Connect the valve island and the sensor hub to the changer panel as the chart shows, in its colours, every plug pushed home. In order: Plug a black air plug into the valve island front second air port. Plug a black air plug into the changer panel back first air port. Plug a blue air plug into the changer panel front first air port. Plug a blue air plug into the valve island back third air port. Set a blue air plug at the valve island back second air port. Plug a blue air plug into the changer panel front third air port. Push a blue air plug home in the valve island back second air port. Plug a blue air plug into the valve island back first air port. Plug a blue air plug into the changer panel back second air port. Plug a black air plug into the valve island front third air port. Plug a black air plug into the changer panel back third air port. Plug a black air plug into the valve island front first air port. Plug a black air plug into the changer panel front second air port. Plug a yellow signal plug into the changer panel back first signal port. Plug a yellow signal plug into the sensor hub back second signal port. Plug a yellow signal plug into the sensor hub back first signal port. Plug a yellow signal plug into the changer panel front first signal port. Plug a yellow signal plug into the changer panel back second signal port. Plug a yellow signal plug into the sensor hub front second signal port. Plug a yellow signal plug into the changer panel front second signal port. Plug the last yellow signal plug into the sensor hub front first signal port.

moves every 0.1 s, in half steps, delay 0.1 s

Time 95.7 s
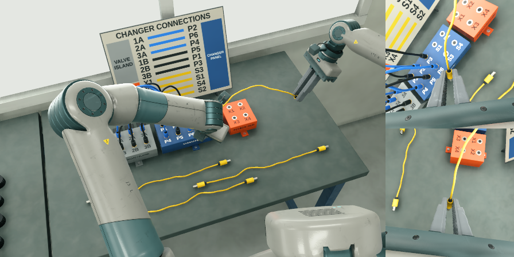C553 R584743460462592487471501596013e656677397 L500744425493589545587528460013e443637361

R393484525485502557500 L515482561560448469500
R377488520485502555500e444566533 L517484569560446469500
R361490513485500555500e434568539 L510486579558446471500
R349494507487500551500 L504488584557448473500
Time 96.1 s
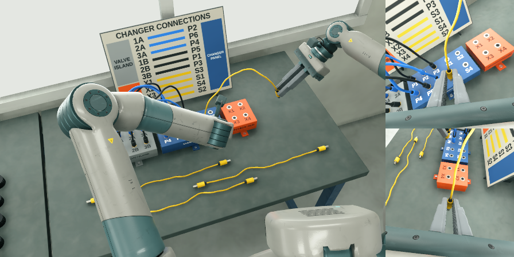C553 R565740465433571479471501596013e649688402 L503741436488569571598518499013e443644366

R352498501488500545500 L492494582549454476500e541580552
R366504495490502536500 L482500575541464482500e534570542
R398508491 L479506559527476489500
R432510489497502512500 L482510543514488495500
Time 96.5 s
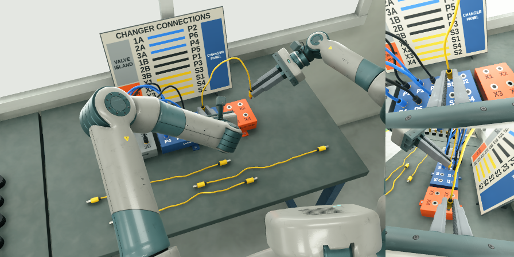C553 R542741466418551475471501596013e638697407 L502741450477551583597503526013e450656374

R462508490 L489508525
hold
R494500496
hold
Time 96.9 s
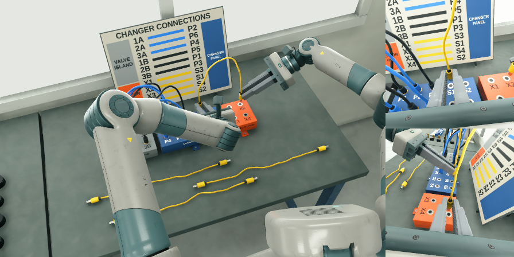C553 R536742465416548475471500596013e635701408 L500742454474548584596500529013e451660376

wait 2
R498506500 L496508496
R498514502 L494518494
R496522502 L494528494
R498524502 L494530496
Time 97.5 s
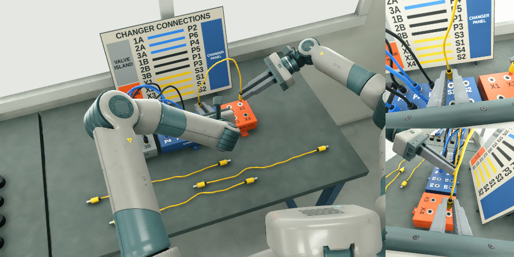C553 R536743465416548475471500596013e634702408 L500743454475548584596500529013e450661377

R498524498 L496528496e504522508
R500522498 L498526498e506522508
R498524498 L500526498e506522508
R498526498 L498526498e506524508
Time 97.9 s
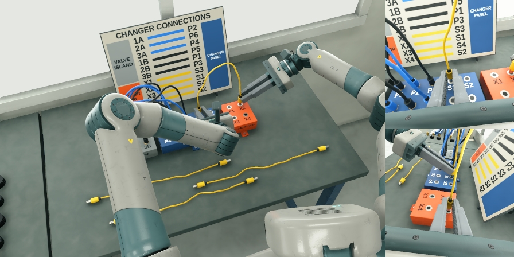C553 R536747465416548475471500596013e633704408 L499748454475548584596500529013e450665378

R498532496 L498530498e506526508
R498536496 L498534498498500498500
R498530496 L498532498
hold
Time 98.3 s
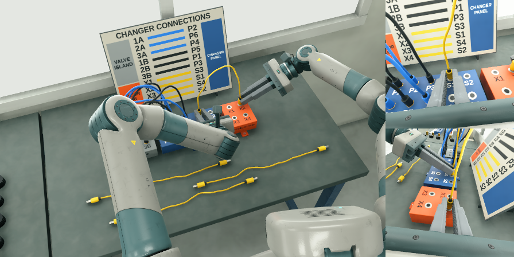C553 R536750465415547475471499596013e633706408 L499751454474546585596500529013e451668379

R498514498 L500514498
R498506498 L500506498
R498502498 L500502498
R498498498 L500500498
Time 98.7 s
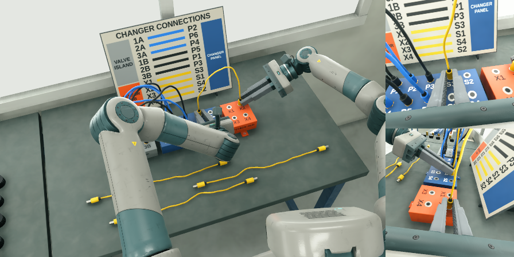C553 R536751465415547475471500596013e632707408 L499752454474546585596500530013e452669379

L498498498
hold
R498498496502500498500
hold
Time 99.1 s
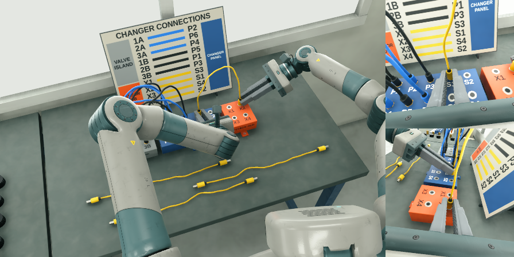C553 R536751466416548474471500596013e632706408 L499752454474548584596500529013e451668379

hold
hold
R498498496500500500511 L500498496500500500511
L500500496
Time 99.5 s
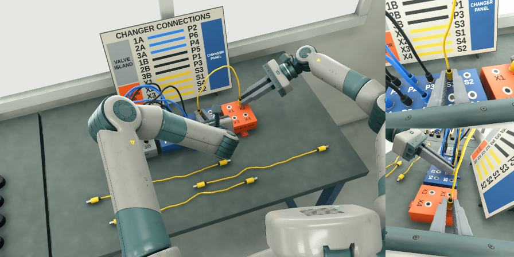C553 R536751465416548475471500596013e633706408 L499752454475549584596500529013e451668379

hold
R500498498
R502496498 L500494492
R506492500 L503486478
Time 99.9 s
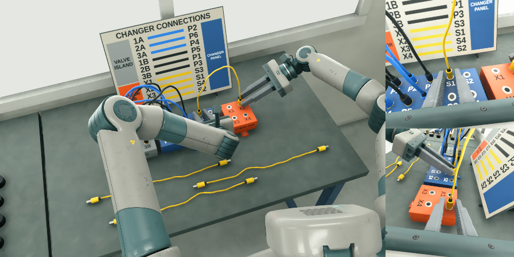C553 R536751465416548475471500596024e633706408 L499752454475549584596500529024e451668379

R516486503 L510470452e504474494
R528480505 L522452421e508458490
R540474504502500498500 L527436389498502500500e511442485
R546468498502500494500 L527426365494504504500e507430478
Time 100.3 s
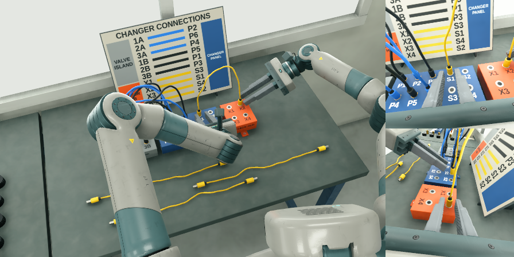C553 R539749466416548475471500596024e634705408 L502747446475549584596500529024e451664378

R547468482507502486500 L509424354488510507500e490418465
R546470458511504477500 L483432349477516513500e463408448
R541474434516506467500 L455446358467526518500e428404426
R536480412518506457500 L428464370457532524500e397408405
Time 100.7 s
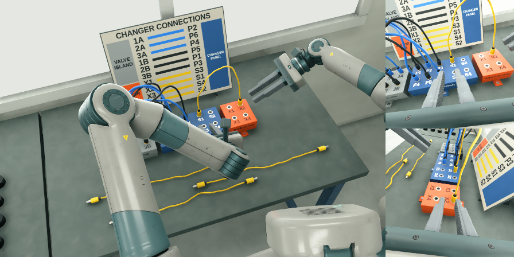C553 R546745465419554477472499596024e641700405 L504737427477552582597504524024e450652373

R527486401520506451500 L407482391451538528500e373420388
R517492399521506447500 L392500409444542529500e366436375
R505498402521506445500 L386510424442544529500e366456373
R493502408519506443500 L383518434442544529500e364492381
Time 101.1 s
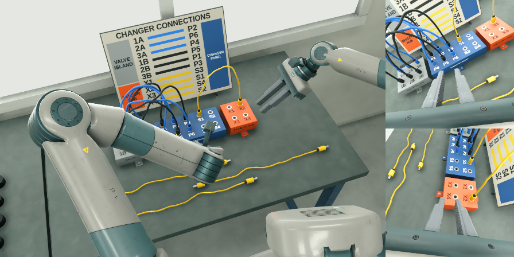C553 R551743449437577488475494597024e654685399 L489733407484571568597523498024e433638356

R480506415515504443500 L381522442444544529500e369526397
R468508424513504443500 L378526448444544529500e380550412
R457510436511502442500 L376530452442544529500e395564429
R449512443509502440500 L374534454442546529500e417562442
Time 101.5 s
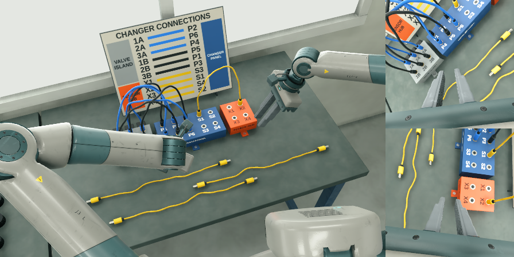C553 R548744435464593498476493597024e649668399 L470737398485587547588533467024e412639338

R440512449509502440500 L376534454442546531500e432568461
R434514451507500440500 L376536454444546531500
R430518449509500440500 L376536454444546531500e461558484
R429520444509500442500 L376538456442544531500e470554495
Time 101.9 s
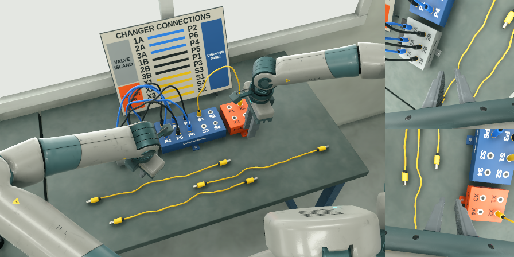C553 R538747427496600502475497597024e624655404 L450743390479595523571531436024e399649330

R427520440511498442500 L376538456442544531500e480550505
R427520438513498445500 L378538458444544531500e483556511
R431520439513498449500 L386534460446542531500e489548515
R439520443510498454500 L398530463453538528500e495538516
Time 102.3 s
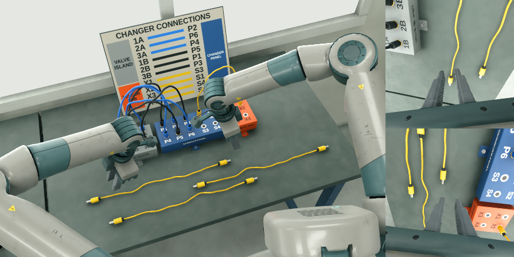C553 R526750418527596508473499596024e589649404 L430749384467594499548516414024e395657328

R452516454510498462500 L419524470463532524500
R466512464507498472500 L443516479473524517500
R479506477505498484500 L467508486483514511500
L484502493
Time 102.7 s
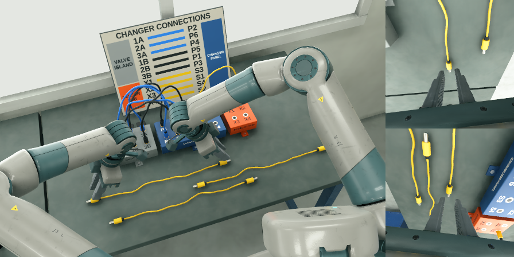C553 R518753411546588513472500596024e563652398 L417753379455589487532502405024e393662330

hold
hold
R502500498500500500500 L502498498500500502500
hold
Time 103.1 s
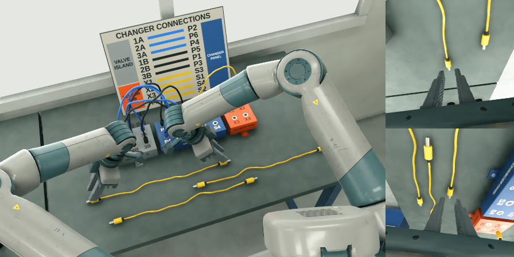C553 R517753410548587514472500596024e559653397 L415754378454587486530500405024e394663330

R502502498 L502500498
R502514496500500502500 L502514500500502500500
R500530496500498504500 L504528502
R500544496e492526508 L504542502
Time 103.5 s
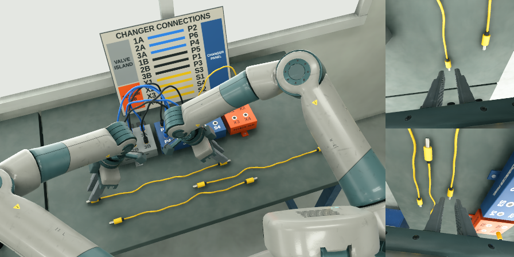C553 R517754410548587514472500596024e559653397 L415754378453587486530500405024e394663330

R502548498e490530507 L502548502e499536516
R502542498e488526505 L502540500e495542512
R502530496 L502530500e492540506
R502516498 L502516498e494530504
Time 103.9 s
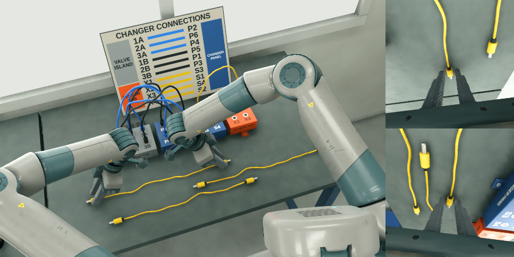C553 R517762409546587514471500596024e558657398 L416762379453587485529500404024e394668333

R502508498500500502476 L502506498500500500475
L502502498
hold
hold
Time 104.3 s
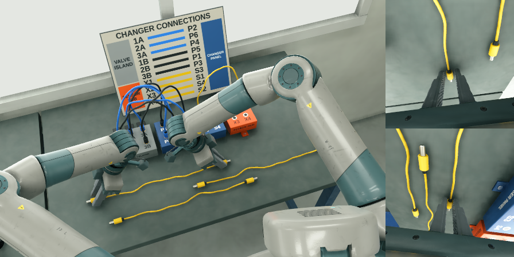C553 R517764409546588514471500596013e558658399 L415764379453587485529500404024e393671333

hold
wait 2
R502500498500500500500
hold
hold
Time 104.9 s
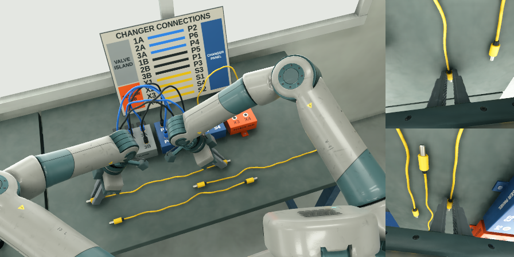C553 R517764409546588514471500596013e558658399 L415764379453587486529500404013e393671333

R502496498 L502494498
R500482498 L502482498
R504464498500500504500 L504464500504498498500
R522436501503506514500 L524446509514490493500
R544416502507514526500 L547434522525480485500
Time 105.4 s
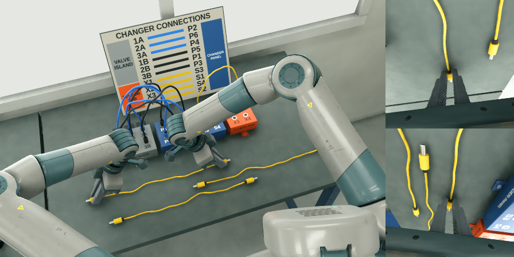C553 R517763409546588514471500596013e558657399 L415763379453587485529500404013e393670332

R568406505510522541500 L572434538537470478500
R582406506510526551500 L590440550547462472500e501476486
R588412506511530557500 L599450557554458471500e499482488
R588416506511530559500 L605458559556456469500
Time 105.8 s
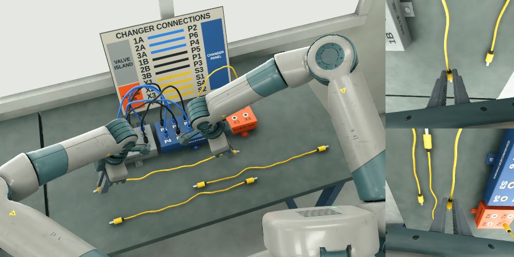C553 R525749411530594515481491598013e580644400 L424752384463593496543513410013e392666329

R586424508513530561500e726460465 L607464559556454467500
R582428512513530559500 L609468559556454467500
R578434512513530559500 L611470562556456467500
R571440514513530559500 L615472564556456467500
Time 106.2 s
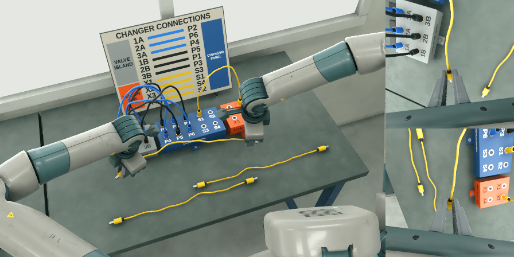C553 R539736412500598519502481598013e616635395 L441747394477596518567529431013e392665329

R565446515513530559500 L617474564556456467500e530510550
R559448519513530559500 L621476564556456469500e537508564
R551452523513530557500 L621476564556458469500e552512579
R545458526513530557500 L623478564556458469500e567522595
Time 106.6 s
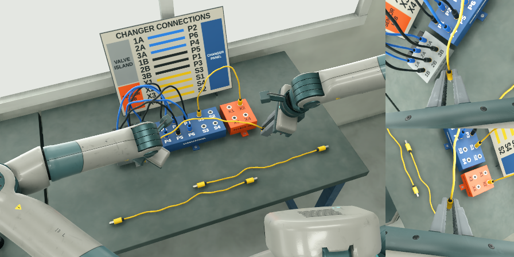C553 R550727415473592528525479594013e648640386 L459743405486589542586533460013e396666336

R536466532513530555500 L623480566556458469500e585532608
R526472537513528555500 L625482568554458469500e598540617
R514480547513528555500 L625484572554458471500e618550624
R499490556515528553500 L623488574554458471500e634560623
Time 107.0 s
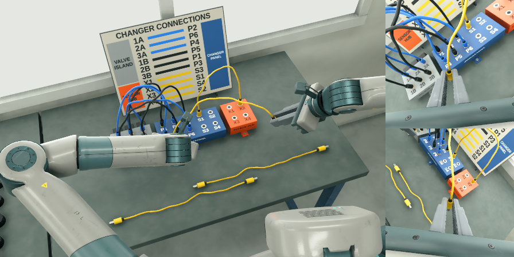C553 R556721421452578540547484587013e670652377 L478740416486575564596526491013e408670352

R476508575514528551500 L618492578551458472500e641566615
R451526592514526549500 L608498577549462474500e639564599
R427546607512520541500 L587502572539470478500e624544574
R406560612509514530500 L559508561529478485500e596518551
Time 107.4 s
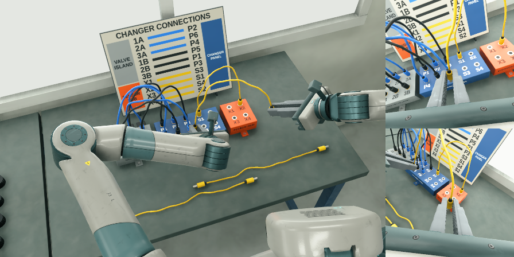C553 R554721432440559553563494578013e676667378 L497738429479558579598510518013e429679371

R394572609507508518500 L530510550518488491500e559506527
R391576603 L508512536e527504511
R397574591 L497512528e504506502
R410562580502502502500 L493510524
